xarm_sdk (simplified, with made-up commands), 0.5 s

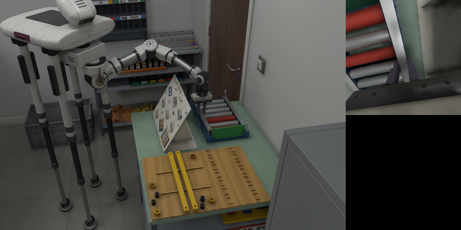R 732 333 102, 0 0 -100, -70 -71 0, 21. Base. Camera 1566 -1146 1169, -48 69 -54, 82 57 -2
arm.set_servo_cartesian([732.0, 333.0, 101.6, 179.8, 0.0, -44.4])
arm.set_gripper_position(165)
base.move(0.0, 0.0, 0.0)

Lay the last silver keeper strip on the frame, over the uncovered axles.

arm.set_servo_cartesian([729.3, 331.6, 100.3, 179.8, 0.0, -44.5])
arm.set_gripper_position(103)
